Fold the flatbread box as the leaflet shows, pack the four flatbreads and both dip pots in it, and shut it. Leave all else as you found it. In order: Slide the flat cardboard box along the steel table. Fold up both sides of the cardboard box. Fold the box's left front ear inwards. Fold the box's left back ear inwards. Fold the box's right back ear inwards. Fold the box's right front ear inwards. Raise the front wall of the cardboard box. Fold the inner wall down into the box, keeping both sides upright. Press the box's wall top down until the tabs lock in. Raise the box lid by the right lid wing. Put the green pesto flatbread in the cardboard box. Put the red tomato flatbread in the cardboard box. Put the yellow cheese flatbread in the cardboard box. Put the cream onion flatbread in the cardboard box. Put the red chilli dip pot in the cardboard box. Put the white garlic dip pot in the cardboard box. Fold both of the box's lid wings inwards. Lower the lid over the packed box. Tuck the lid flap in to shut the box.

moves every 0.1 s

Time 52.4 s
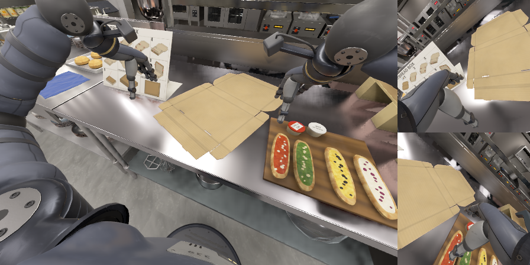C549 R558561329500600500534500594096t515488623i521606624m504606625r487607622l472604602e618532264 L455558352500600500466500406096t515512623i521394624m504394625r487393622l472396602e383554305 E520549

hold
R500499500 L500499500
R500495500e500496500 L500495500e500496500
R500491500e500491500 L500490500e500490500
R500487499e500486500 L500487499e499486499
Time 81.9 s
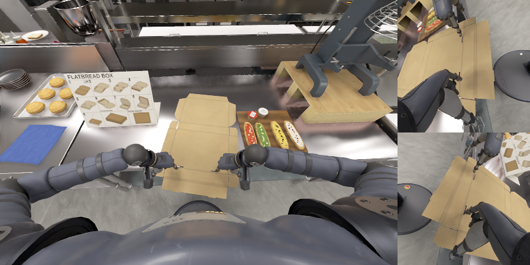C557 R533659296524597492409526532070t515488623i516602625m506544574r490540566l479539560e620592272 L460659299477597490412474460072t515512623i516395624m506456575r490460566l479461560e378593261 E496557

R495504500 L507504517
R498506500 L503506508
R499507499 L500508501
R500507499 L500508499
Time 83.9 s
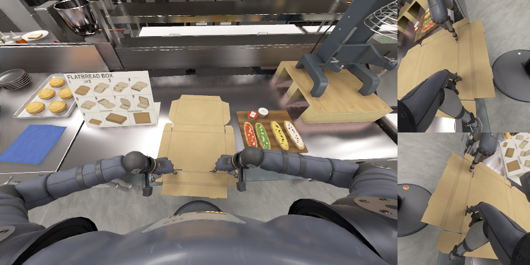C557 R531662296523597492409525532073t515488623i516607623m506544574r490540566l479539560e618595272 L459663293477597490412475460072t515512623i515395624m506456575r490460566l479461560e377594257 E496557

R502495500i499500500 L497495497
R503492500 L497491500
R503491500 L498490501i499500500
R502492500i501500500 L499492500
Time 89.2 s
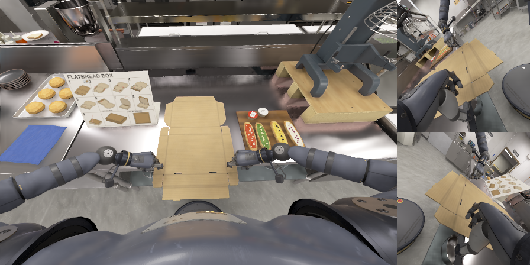C557 R545665304478598500403478504029t516516609i516577608m506543574r490541566l479539560e629579263 L446665302522598502403522491025t515481609i516426607m506456574r490460565l479461559e369583249 E496557

R499514499501495515500 L501514498501506485500l500500501
R499515498501495515500i500501500e491521495 L501515498501505486500e510519499
R499513499500496512500 L501513499501504489500
R498508500500497508500 L503509500501502492500
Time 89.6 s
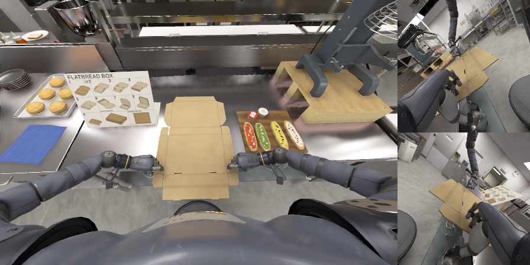C557 R544670304461592499408461499031t516515608i516578608m506544574r490541566l478539560e626588261 L447670301539592501408539497030t516484607i516422608m506456574r490460566l479461560e373591248 E496557

R493504499 L507504500
R488501499 L511501500
R486499499 L514499500
R486499500 L515499500
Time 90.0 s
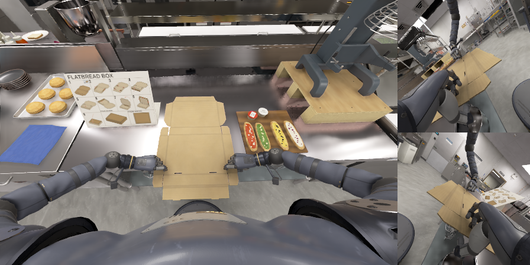C557 R539671303458591499409458498031t516515608i516578608m506544574r490541566l478539560e624591261 L452671301542591501409542498030t516484607i516422608m506456574r490460566l479461560e375594249 E496557

R489498500500500497500 L510499500500501503500
R494498500501500494500 L505498500500501506500
R497497499501500489500 L503497500500500511500
R498496499500500484500 L502496499499500516500
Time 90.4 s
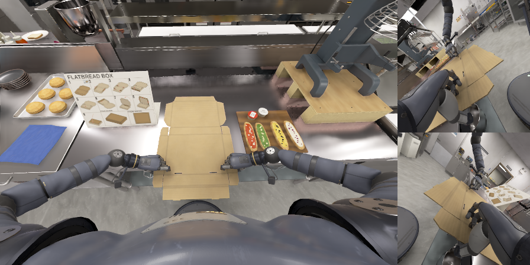C557 R537671303470595499405470497031t516515608i516578608m506544574r490541566l478539560e624589264 L454671301530595500405530498030t516484607i516422608m506456574r490460566l479461560e374592251 E496557

R498496500500500481500 L502495500500500519500
R499496500500500481500 L502496500500500519500e497483521
R498496500500500481500 L502495500499499519500
R497495500500500481500t499501499 L502495500499500519500t499500500
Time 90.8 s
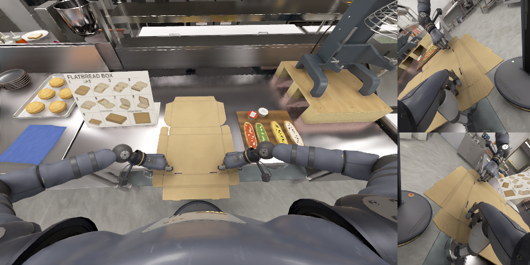C557 R537669303494600499400494497031t517514608i516578607m506544574r490541566l478539560e624583273 L454669301506600500400506498031t516485607i516422607m506456574r490460566l479461560e373585259 E496557

R497495500501501481500t499502498 L504495500500500519500
R496495500501500480500 L505495500500500519500
R494496502501500480500i499502502e482508523 L506495502499500520500t499499499i499498502
R493496503500500480500t499502498 L507496503499499520500
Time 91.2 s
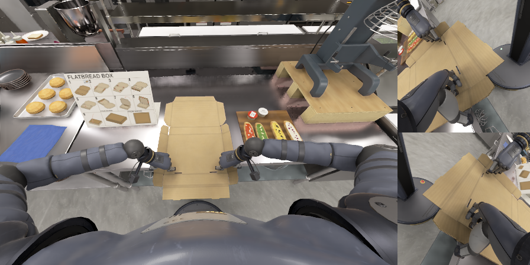C557 R537667304521598501402521497030t516515608i516576606m506544574r490541566l478539560e619585281 L454667302478598500402478498030t516486608i516424606m506456574r490460566l479461560e377586268 E496557

R492496506500500482500i499504502 L508496505500499518500t499498498i499496502
R490496507500500485500i499506503 L510495507500500515500i499495503
R489495508500500490500t499501498 L512494508500500509500i499494503
R488495510500499495500i499507502 L513494509t500498498i499494502
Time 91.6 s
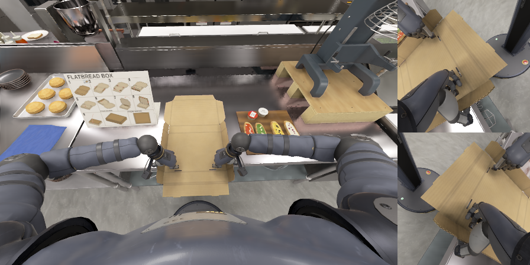C557 R534665307541591501409541498029t516516607i516576608m506544574r490541566l478539560e610588289 L457665305459591500409459497031t516486608i516422609m506456574r490460566l479461560e384589276 E496557

R487495511t499501498i499507501 L513495511t500497497
R485496512500499500500 L514496512499499500500i500497499
R485497514499499503500 L515497513499499497500i500501499
R485497514499499507500t499500498 L515498513500500493500i500503498
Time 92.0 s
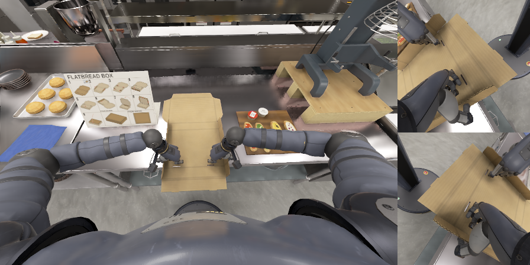C557 R529664313538592502408538496032t516516607i515582609m506544574r490541566l478539560e606589293 L462664311462592499408462496031t516484607i515419608m506456574r490460566l479461560e389590281 E496557

R486497511499499512500i500501500 L515497511500500488500t499499498
R486497508499499515500i500497499 L514497508500500484500i500502499
R487498504499500517500 L513498504500500483500i500501500
R487499500499500518500i500497499 L512500501500500482500
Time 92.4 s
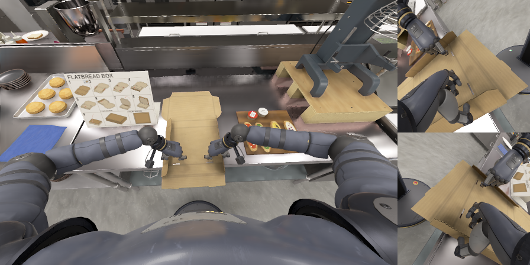C557 R523663316516599501401516496032t515515607i516580608m506544574r490541566l478539560e608589291 L468663314483599500402483496030t516484607i516421607m506456574r490460566l479461560e387591278 E496557

R489500500499500516500 L511501500501500484500
R490500500499500513500i500499500 L510503500500500487500
R493500500499500508500i500499500 L508504499499500492500
Rt500502498 L504505499499500496500
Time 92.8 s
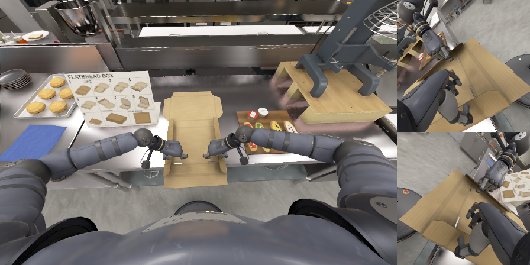C557 R520663317502600500400502495031t515515607i516579608m506544574r490541566l478539560e611590288 L471662315497600501400497495030t516484607i516421608m506456574r490460566l479461560e385592275 E496557

L504505499t499499499
hold
hold
hold
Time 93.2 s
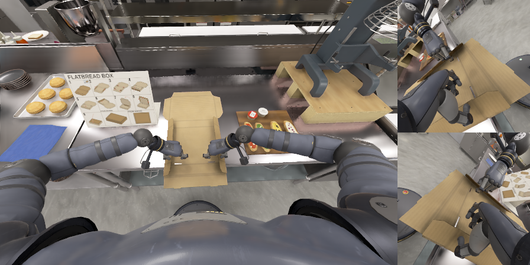C557 R520663317502600500400502496031t516515607i516578608m506544574r490541566l478539560e611590288 L471662315498600501400498495031t516485607i516421608m506456574r490460566l479461560e384592274 E496557

hold
hold
hold
R500498500500501501500t499497506i499507510 L500501499t498503506i499494510
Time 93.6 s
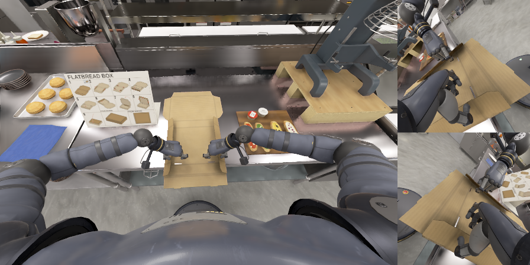C557 R520663317502600500400502496031t516515607i516579608m506544574r490541566l478539560e611590288 L471662314498600500400498495031t515485607i516421608m506456574r490460566l479461560e384592274 E496557

R503493500500502501500t499489516i499512518 L497496499500498499500t498511516i499489518
R508488500500503501500t495479516i500522514 L493491499500496499500t494520516i500479514
R511484500499505501500t499478508i501518505 L490485499499494498500t498521508i501481505
R511481499499508502500t501487501i501512499 L490481498500491497500t502514501
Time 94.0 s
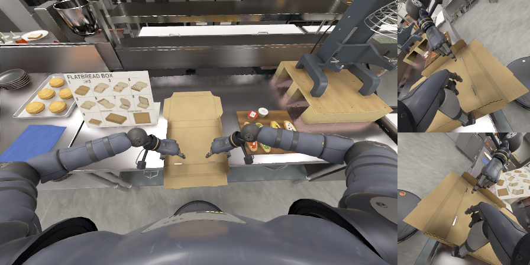C557 R524657316500600500400500502067t513492623i515603624m506544574r490541566l478539560e615587285 L467657314500600500401500488066t511508623i515397624m506456574r490460566l479461560e381589271 E496557

R509479498500510504500t503493499i500504499 L491479497501489497500t503506500i500495499
R508479496501513505500 L493479496501487496500t504502500
R507481494501515506500 L495481494501486494500t502501500
R504487496501515506500t500499500 L494487492501485493500t501501500
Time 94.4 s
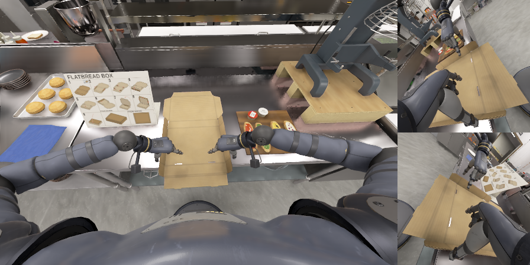C557 R527648315492600502403492522072t515488622i515606624m506544574r490541566l478539560e622582277 L465648312507600503406507468071t516512623i515394624m506456574r490460566l479461560e374585263 E496557

R499493501500514504500 L492492491500484492500
R489501514499512500500 L491498491497485491500
R480509526499509497500 L490502492496487490500
R473513535499508496500e470522528 L489503494495489490500
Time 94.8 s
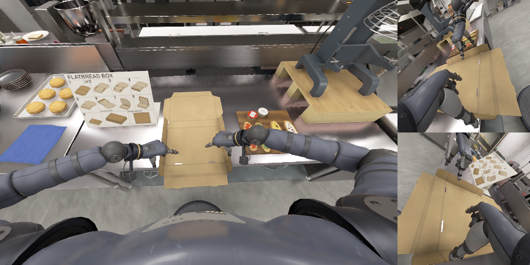C557 R521650322493600502408493538072t515487623i515606624m506544574r490541566l478539560e619586279 L461647308520598502417518448072t515512623i515394624m506456574r490460566l479461560e369582253 E496557

R471514539498507496500 L490502495495490490500
R470515540498506496500 L491502497496491491500
R471516538499505497500 L492501498497493493500
R474517533500504497500 L494500499498496496500
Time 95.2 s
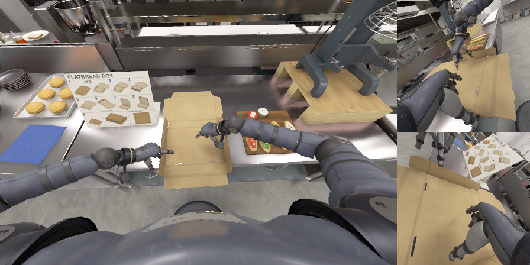C557 R508657339499600500412499547072t515487623i515606624m506544574r490541566l478539560e603595292 L458647307532595499426524437072t515512623i515394624m506456574r490460566l479461560e367578247 E496557

R479518527500503497500 L497500499
R489518515
R497516505
R501515500
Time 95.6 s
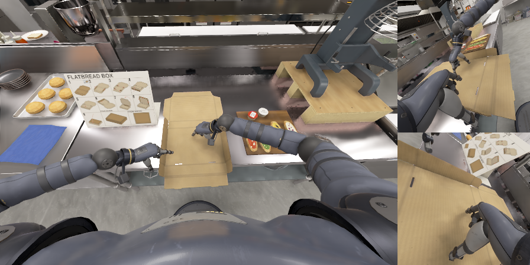C557 R504664345501600499412501548072t515487623i515606624m506544574r490541566l478539560e593599296 L458648306532595499427524437072t515512623i515394624m506456574r490460566l479461560e366577247 E496557

R501514499
R500511499500500500500
R501510499
R501510499t500502501i501500500 L500501501499500499500
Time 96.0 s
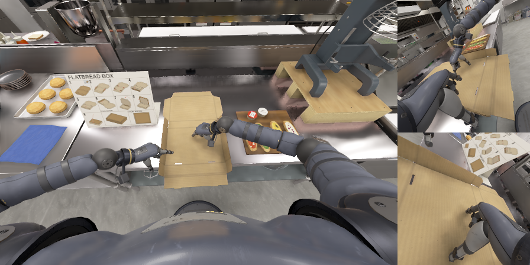C557 R503666346500600501412499548074t515486622i514605624m506544574r490541566l478539560e592600296 L457647307532595499427524437072t515512623i515394624m506456574r490460566l479461560e366578248 E496557

L500501502
Rt501503501 L500501503500500500500
Rt501504501
L500500501
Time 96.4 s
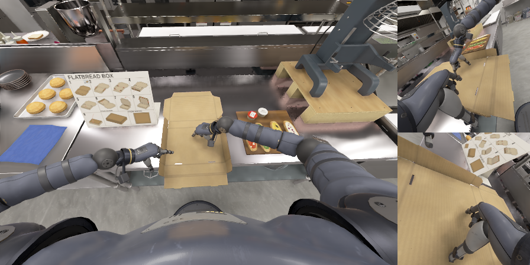C557 R503666346500600501412499548073t515486622i515604624m506544574r490541566l478539560e592600296 L458648307533595499427525436072t515512623i515394624m506456574r490460566l479461560e366578248 E496557

Rt501505501i502502499
Rt501505502
Rt501506502 L499501502
Ri502503499 L499501503
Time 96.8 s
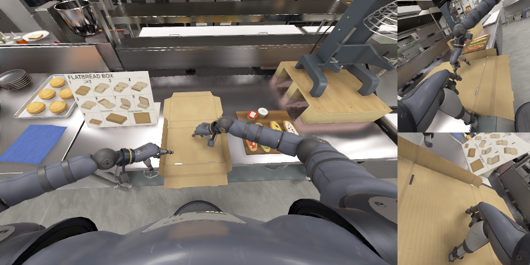C557 R503666346500600501412499548073t515486622i515604624m506544574r490541566l478539560e592600296 L457648307533595499427525436072t515512623i515394624m506456574r490460566l479461560e366578248 E496557

hold
Rt501506502
Rt501507501i501503499
hold
hold
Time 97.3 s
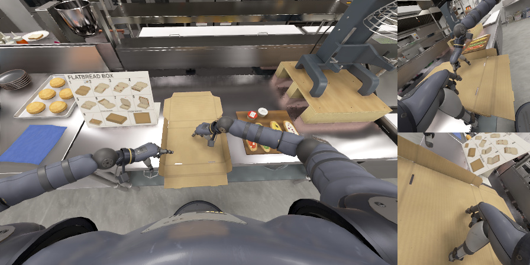C557 R504666346500600501412500548073t515487622i515606624m506544574r490541566l478539560e592600296 L457648307533595499427524436072t515512623i515394624m506456574r490460566l479461560e366578248 E496557

Rt500506501
hold
Rt500505501
hold
Ri501501500
hold
Ri501500500 L499504502
L501516502
